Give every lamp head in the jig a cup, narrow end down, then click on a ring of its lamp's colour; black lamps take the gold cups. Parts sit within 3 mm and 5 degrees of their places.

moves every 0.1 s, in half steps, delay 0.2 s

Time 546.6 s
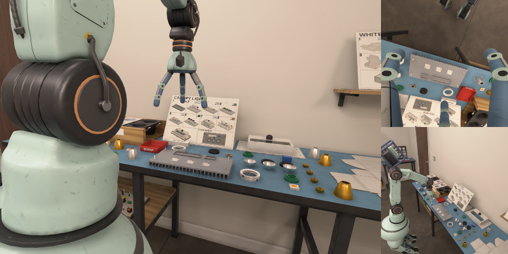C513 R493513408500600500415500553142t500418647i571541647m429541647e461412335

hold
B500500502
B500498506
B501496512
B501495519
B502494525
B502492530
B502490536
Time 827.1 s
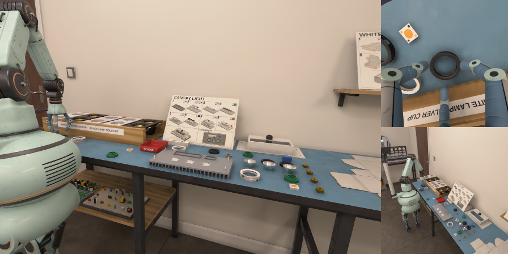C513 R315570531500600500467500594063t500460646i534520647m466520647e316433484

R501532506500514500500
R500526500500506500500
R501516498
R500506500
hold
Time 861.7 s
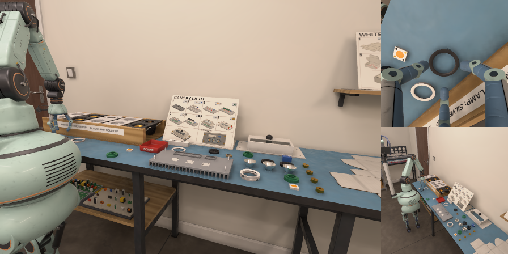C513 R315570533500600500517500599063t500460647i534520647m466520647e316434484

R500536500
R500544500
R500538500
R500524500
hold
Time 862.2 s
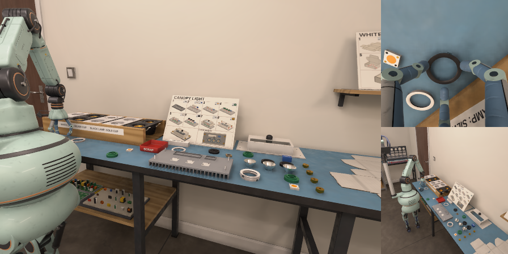C513 R315578533500600500517500599063t500460647i534520647m466520647e315438489

R500502500
hold
Rt500505500
hold
R500502500500500500500t500505500
Rt500503499i496498499m504498499
Rt500506498i492495498m508495498
hold
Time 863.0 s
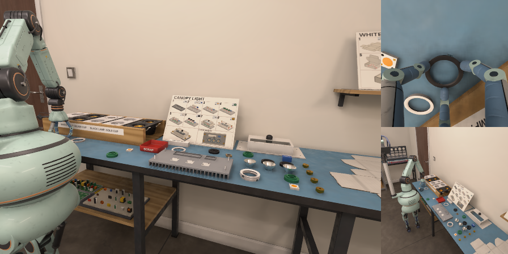C513 R315580532500600500517500599062t500463647i534520647m466520647e315440491

Rt500506499i492495498m508495498
Ri492495498m508495498
Rt500508498i491494498m509494498
Ri490493497m510494497
hold
R500498500
R500486500
R500462500
R500434500
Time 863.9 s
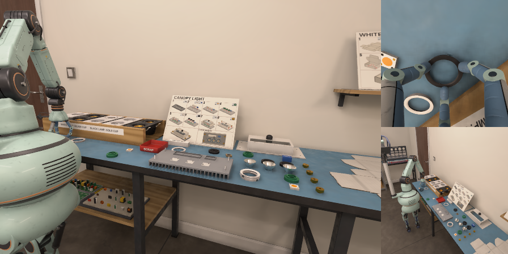C513 R315580533500600500517500599056t500464646i531518646m469518646e315440491

R502412501
R503402499
R514408500
R535430500
R561454500
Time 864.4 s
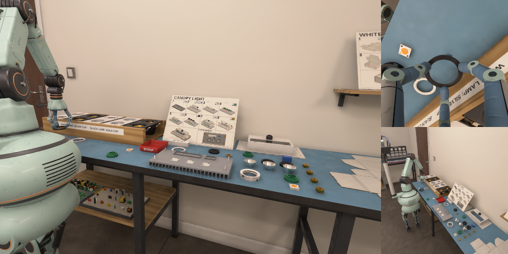C513 R315561533500600500517500599056t500464646i531518646m469518646e317429479

R586478502
R602494502
R608502501
R608502501
R605502501
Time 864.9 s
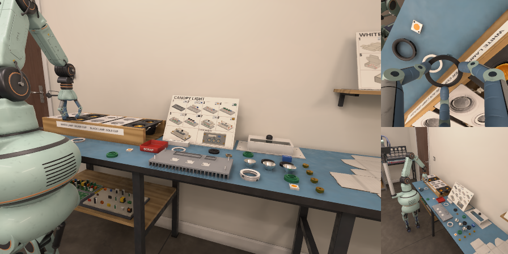C513 R334550533499600500517500599056t500464646i531518646m469518646e326424473

R607502502
R607502502
R608500504
R608500501
R608500501
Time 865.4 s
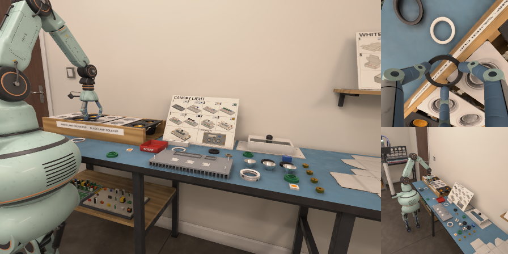C513 R363550533499600500517500599056t500465646i531518646m469518646e339425476

R608502501
R607502502
R607500502
R608500501
R607500502
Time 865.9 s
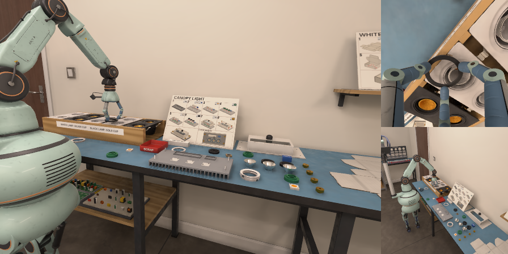C513 R393550533500600500517500599056t500465646i531518646m469518646e354430480

R602502502
R598502502
R580500500
R554500500
R529500502
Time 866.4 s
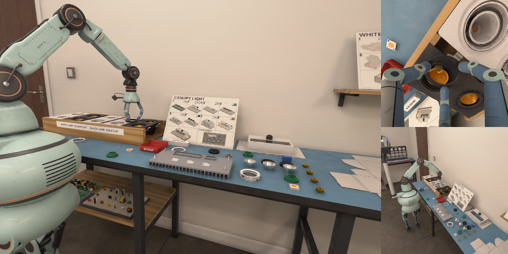C513 R422551533500600499517501599056t500464646i531518646m469518646e371438483

hold
R500500500
hold
hold
R500502500
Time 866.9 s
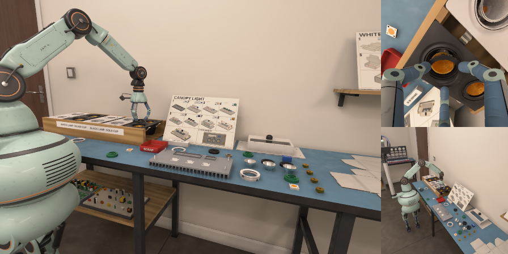C513 R430551533500600499517500599056t500464646i531518646m469518646e376441483

R499504497
R499508497
R499512497
R499516497
R500518496
R499518497
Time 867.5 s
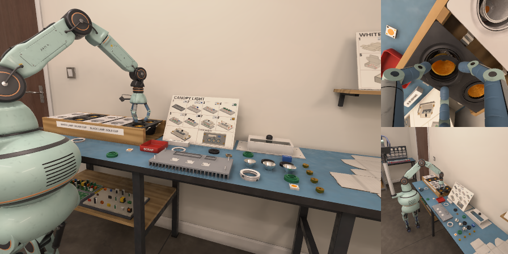C513 R430552533500600499517500599056t500464646i531518646m469518646e376441483

R498514499
R500510500
R500506500
hold
hold
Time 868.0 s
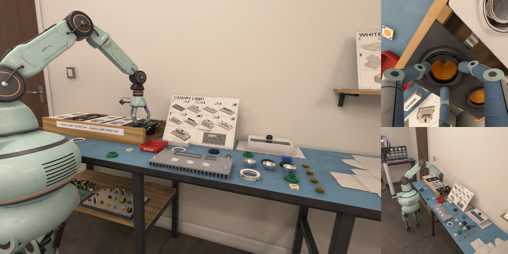C513 R429556532500600500517500599056t500464646i531518646m469518646e377443484

hold
R500502500
R500504500
R500510500
R500514500
R500518500
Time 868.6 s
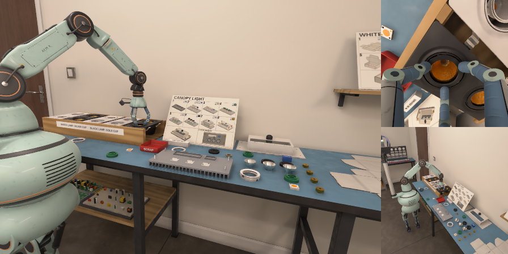C513 R429557532500600500517500599056t500464646i531518646m469518646e377443484

R500526500
R501528498
R501528498499500502500
hold
hold
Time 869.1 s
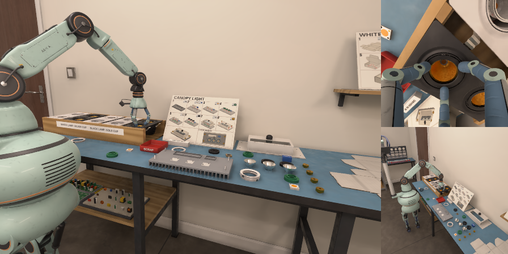C513 R430558532500600500517500599056t500464646i531518645m469518645e378444485

R500522500
R500514500
R500506500
R498498499
R498496499
hold
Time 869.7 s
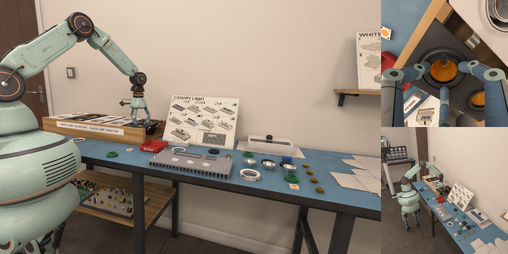C513 R430558532500600500517500599056t500464646i531518646m469518645e378444485

hold
Rt500508498i491494498m509495498
Rt500503499i496497499m504497499
R500500500t500498500i501500500m499500500
Rt500496501i503502501m497502501
Ri504502501m496502501
Rm497502501
Rt500499500i504502500
Ri504502500
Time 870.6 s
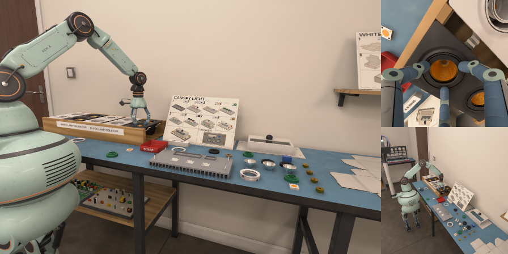C513 R429558532500600500517500599060t500461647i532519647m466519646e378443485

R500494500i504502500
R500484500
R504466498500504500500
R508446495500510500500i499500500
R524450484500516500500
R547474470500520500500
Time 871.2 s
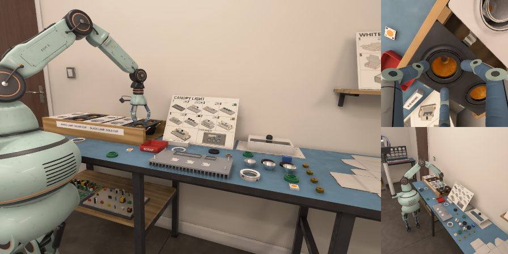C513 R430552532500600500519500598064t500461647i536521646m465520647e377441483

R569504458500522500500i499499500
R581526449500522500500
R586536445500522500500
R587540443500524500500
R587540443498522499500
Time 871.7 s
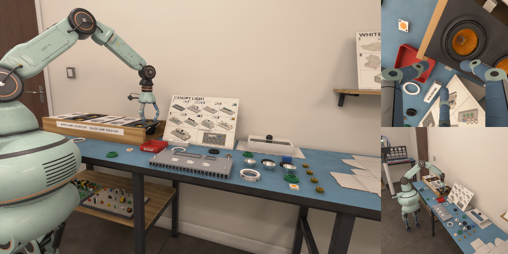C513 R446550522499600500538500593063t500461647i535520646m465520647e384442478

R587538443499522497500
R587538443501522498500
R587538443501522498500
R587540443498522499500
R582538447498522499500
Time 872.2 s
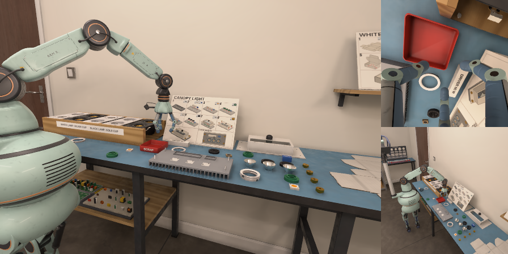C513 R470561506499600500557500582063t500461647i534520646m465520647e401453472

R570532456501518498500
R552522466501512498500
R530512481499508497500
hold
hold
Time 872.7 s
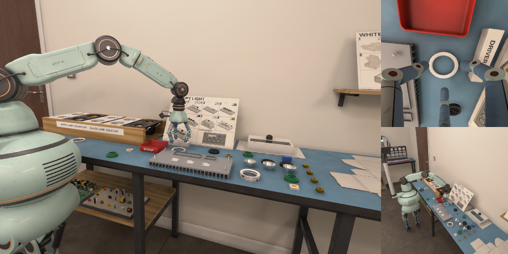C513 R488570493499600500569501572063t500461647i534520646m465520647e415469465

R500498500
hold
R500506500
R500518500
R502532501
R502542501
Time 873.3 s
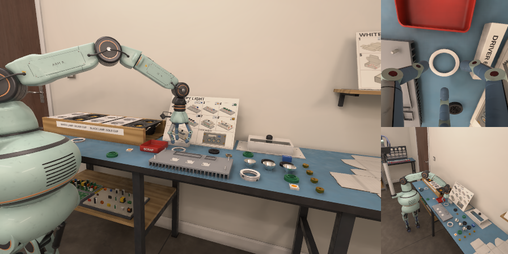C513 R489570493500600500570500571063t500461647i534520646m465520647e415470465

R502542501
R500530500
R500518500
R500506500
hold
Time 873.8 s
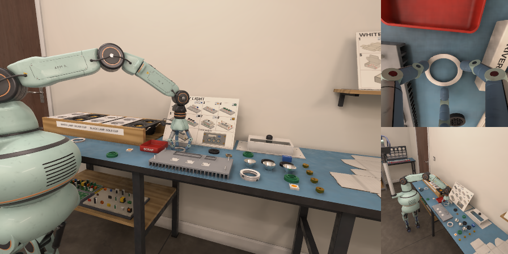C513 R489580493500600500570500571063t500461647i534520646m465520647e417476466

Rt500505500i496498500
hold
Rt500505500i500501500
Rt500502499i498498499m503498499
Rt500503499i494496498m508495498
Rt500503499i493495498m508495498
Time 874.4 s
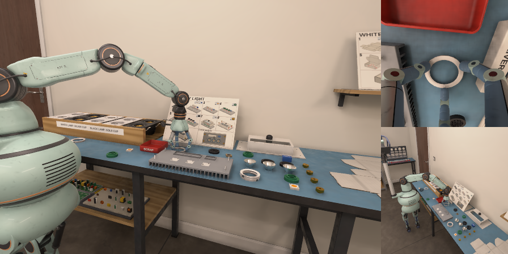C513 R489580493500600499570500571060t500465647i533519647m465521647e417476466

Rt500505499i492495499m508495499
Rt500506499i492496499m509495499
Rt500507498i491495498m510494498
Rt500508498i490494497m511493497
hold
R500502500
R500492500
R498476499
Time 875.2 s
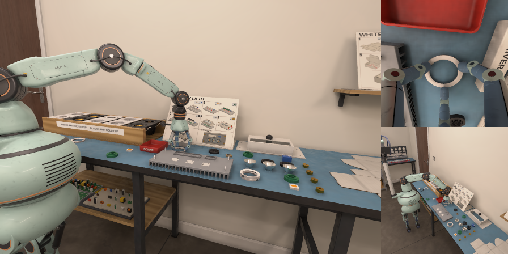C513 R489580493500600500570500571056t500465646i530517646m468519646e417476466

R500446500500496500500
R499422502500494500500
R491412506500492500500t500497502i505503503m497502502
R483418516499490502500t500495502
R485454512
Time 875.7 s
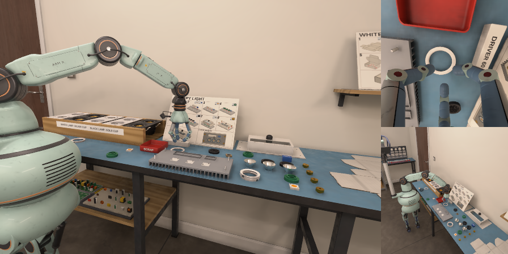C513 R489567494501600500568500573036t500472645i522512643m477513644e415470465

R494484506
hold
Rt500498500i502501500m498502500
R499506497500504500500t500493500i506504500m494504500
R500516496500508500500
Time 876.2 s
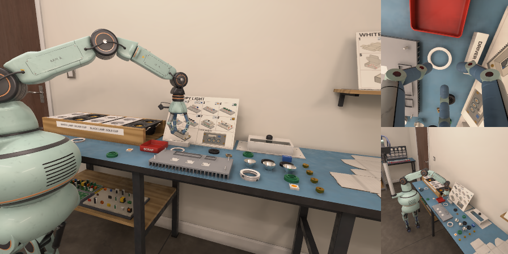C513 R487558495500600499565501576050t500467646i529516647m472516646e412463465

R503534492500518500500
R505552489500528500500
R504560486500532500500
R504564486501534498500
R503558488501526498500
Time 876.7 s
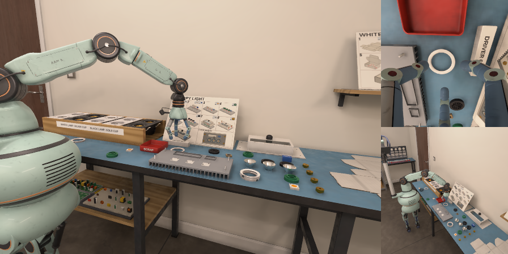C513 R487567493500600499577501564063t500460646i534520647m466520647e413466465

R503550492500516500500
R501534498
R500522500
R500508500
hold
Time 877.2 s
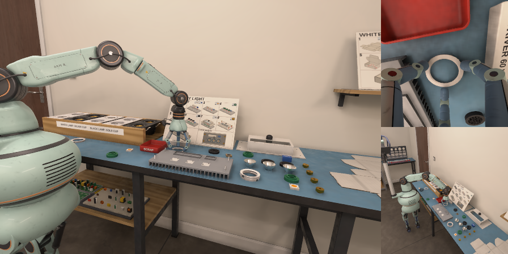C513 R488580491500600500586500551063t500460646i534520647m466520646e417474465

hold
Rm504498500
hold
Rm504498500
Rm504497500
Ri499500500m501499500
Rt500504500i494497499m505497499
Rt500507499i490495498m509495498
Rt500508498i489494497m510494497
Rt500508498i489494497m511494497
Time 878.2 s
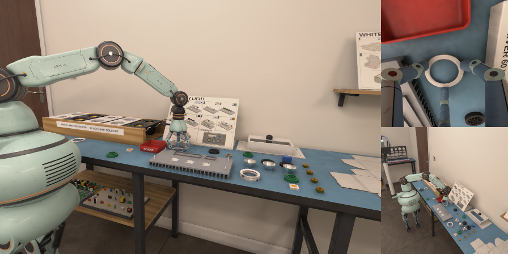C513 R488580491500600500586500551061t500461647i534519647m468519646e417474465

Ri489494497m512494497
Ri489494497
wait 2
R498492499
R498476499500498500500
R500446500500494500500
R499422502500490500500
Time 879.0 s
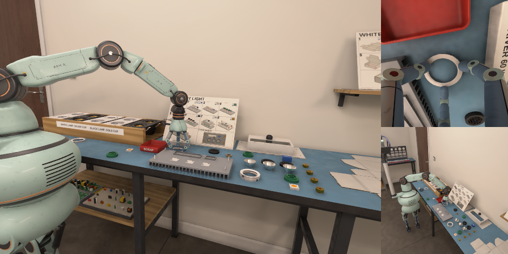C513 R488580491500600500586500551056t500464646i532517646m469517646e417473465

R493412507500488500500
R482416517499486502500
R463440536499484502500
R445462555500484500500
R432478568500486500500
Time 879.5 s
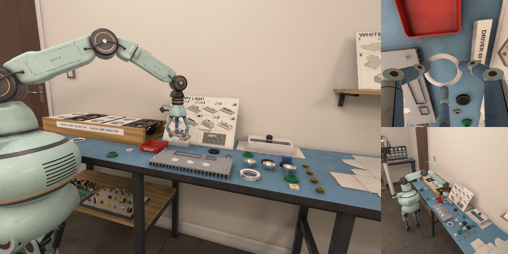C513 R486560493500600500581500559056t500464646i532517646m469517646e411462464

R426488574499486502500
R423492575501484503500
R423492575502484501500
R423490575500486500500
R422488576500486500500
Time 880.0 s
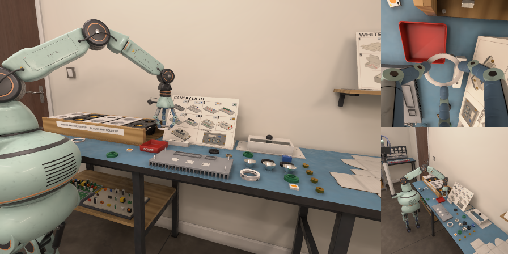C513 R468554511500600500572500570056t500464646i532517646m469517646e399452473

R424490578502484501500
R425490576501484503500
R426490574499486502500
R424490578500484500500
R423490575502484501500
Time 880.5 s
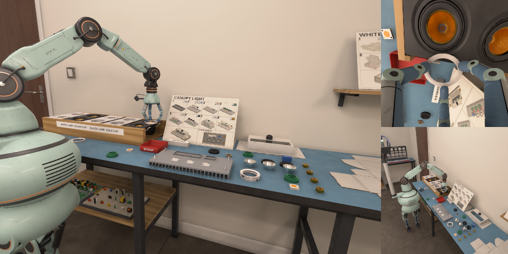C513 R447551532500600500561500579056t500464646i532517646m469517646e387449483

R423490575502486501500
R425490576500486500500
R425490576500484500500
R424492578502484501500
R426492574502484501500
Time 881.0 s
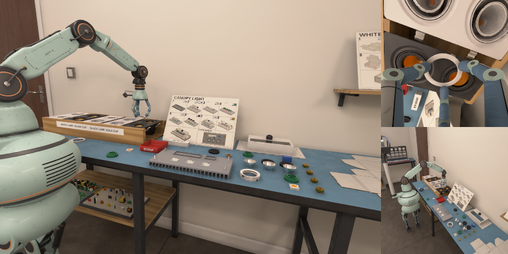C513 R426548553500600500549500587056t500464646i532517646m469517646e375449492

R437500564500486500500
R448512550499488502500
R468520532501490503500
R487520513502494501500
R496512502
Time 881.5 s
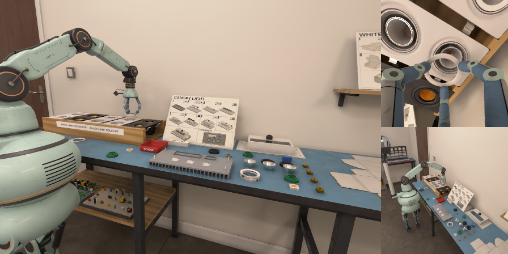C513 R407548572500600499536501593056t500464646i532517646m469517646e366455501

hold
hold
hold
R502504501
R501510503
R499516502
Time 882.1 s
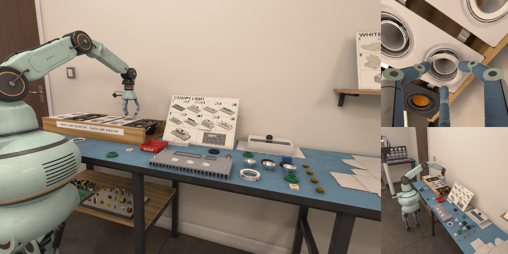C513 R405551574500600500534500594056t500464646i532517646m469517646e366457502

R499522502
R500522500
R500518500
R500512500
hold
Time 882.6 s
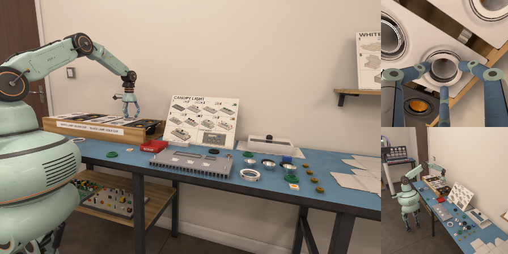C513 R405555574500600500534500594056t500464646i532517646m469517646e366459503

hold
hold
R500500500
R500498500501494498500
R500496500501486498500
R500496500500478500500
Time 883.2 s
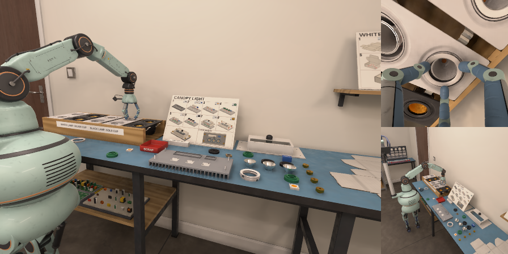C513 R405556574500600500533500594056t500463646i532518646m470517646e366460504

R500498500500470500500
R502500501500470500500
R501500503500474500500
R499504502500480500500
R500506500500488500500
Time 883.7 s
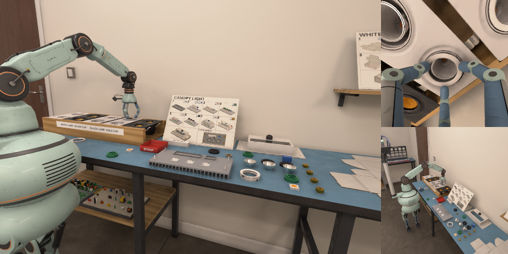C513 R405556574500600500510500599056t500463646i532518646m470517646e366459504

hold
R500502500
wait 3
R500502500
R500504500
R500510500
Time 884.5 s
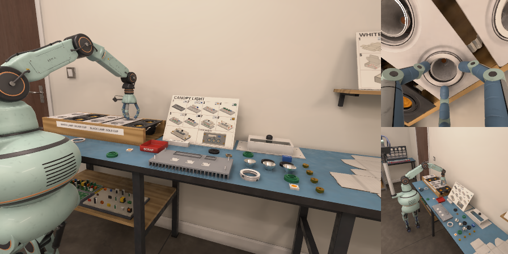C513 R405557574500600500503500600056t500463646i532518646m470517646e366460504

R500514500
R500518500
R499526497
R499528497
R501530498
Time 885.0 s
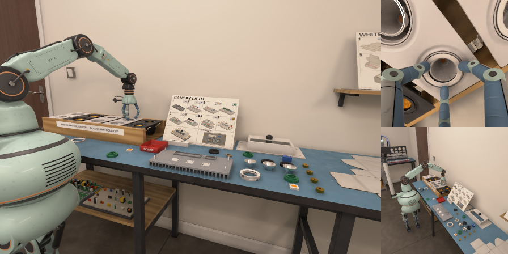C513 R405558575501600501503499600056t500463646i532518646m470517646e366460504

R500532500
R499530497
R499524497
R499516497
R499508497
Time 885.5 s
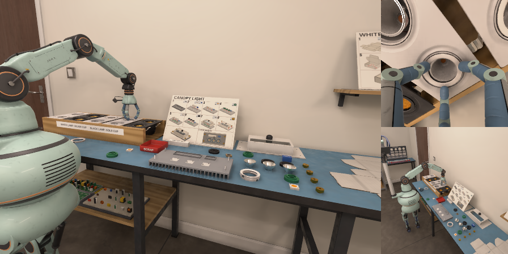C513 R405558575501600501503499600056t500463646i532518646m470517646e366461504

R499500497
R500498500
hold
hold
R499504497
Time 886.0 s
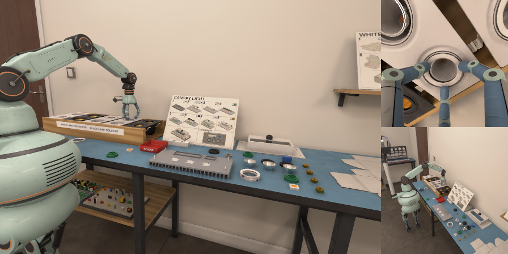C513 R405557575500600500503500600056t500463646i532518646m470518646e366460504

R499508497
R500514500
R500522500
R500530500
R499536497
R499540497
